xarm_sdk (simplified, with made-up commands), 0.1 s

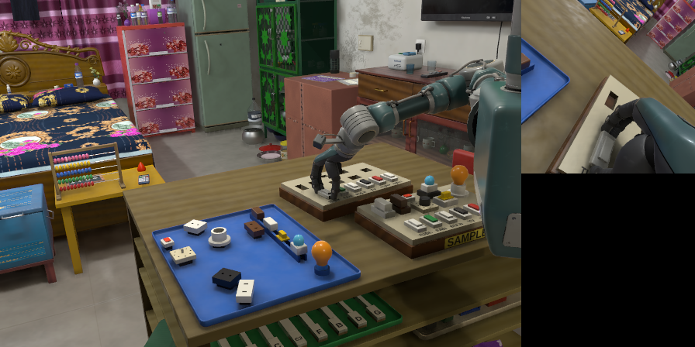R 424 -410 58, 2 1 -100, 74 -67 1, 44, tips 16 17 124, 24 76 126, 7 75 125, -10 42 56, -22 42 51. Base. Camera 190 749 528, 32 -89 -33, -95 -32 -6
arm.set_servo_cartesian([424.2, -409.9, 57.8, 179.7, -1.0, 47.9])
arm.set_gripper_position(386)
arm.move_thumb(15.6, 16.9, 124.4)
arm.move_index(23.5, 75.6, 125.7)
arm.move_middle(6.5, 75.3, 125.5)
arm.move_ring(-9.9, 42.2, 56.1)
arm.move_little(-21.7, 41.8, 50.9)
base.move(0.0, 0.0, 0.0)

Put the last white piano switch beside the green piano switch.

arm.set_servo_cartesian([424.2, -409.8, 57.9, 179.7, -1.0, 47.9])
arm.set_gripper_position(254)
arm.move_thumb(15.5, 21.9, 124.4)
arm.move_index(23.5, 73.5, 125.7)
arm.move_middle(6.5, 73.3, 125.4)
arm.move_ring(-10.0, 42.5, 56.0)
arm.move_little(-21.4, 41.8, 50.8)
